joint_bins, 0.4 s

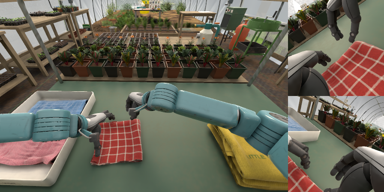R joints 82 21 -75 103 41 -63 67, 560 56 58, 1 33 -94, 93 35 13, 30, tips 15 24 124, 21 69 126, 4 69 125. L joints 98 56 -100 133 43 -63 87, 475 145 25, -4 -21 -98, -99 11 2, 96, tips 15 33 110, 21 -125 111, 4 -126 112. Torso joints 188. Base. Head 0 40. Camera 206 0 449, 77 0 -64, 0 -100 0

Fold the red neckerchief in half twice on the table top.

128 128 128 128 128 128 128 79 128 128 128 128 128 128 128 128 128 132 105 127 127 124 94 137 255 128 127 129 128 128 128 128 129 128 128 128 128 128 128 128
